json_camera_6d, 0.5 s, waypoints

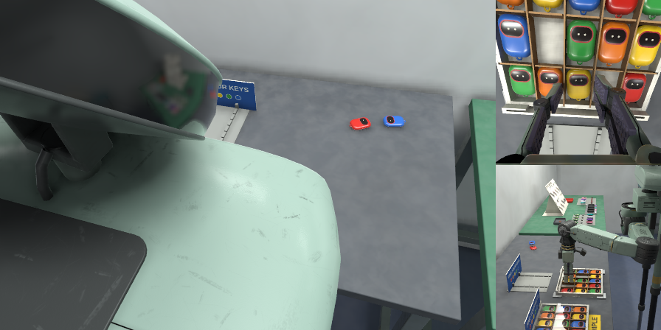R -166 -5 946, 9 65 75, -96 -13 23, 48. Base. Camera 736, -9 -65 -75
{"arm": {"position": [-0.166, -0.005, 0.946], "rotation": [-0.250, 0.748, -0.615, -0.964, -0.133, 0.231], "gripper": 0.048}, "base": [0.000, 0.000, 0.000]}

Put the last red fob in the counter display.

{"arm": {"position": [-0.100, -0.046, 0.928], "rotation": [0.047, 0.755, -0.654, -0.995, 0.094, 0.036], "gripper": 0.052}, "base": [0.000, 0.000, 0.000]}
